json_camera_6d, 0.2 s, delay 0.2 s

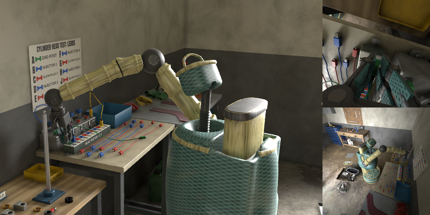R -464 148 1927, 10 83 56, -93 -12 35, 13. Base. Camera 1561, 2 -96 -27
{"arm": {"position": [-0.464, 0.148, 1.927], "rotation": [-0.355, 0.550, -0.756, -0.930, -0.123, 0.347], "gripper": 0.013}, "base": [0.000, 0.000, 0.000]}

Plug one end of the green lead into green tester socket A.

{"arm": {"position": [-0.463, 0.156, 1.932], "rotation": [-0.355, 0.550, -0.756, -0.930, -0.123, 0.347], "gripper": 0.000}, "base": [0.000, 0.000, 0.000]}
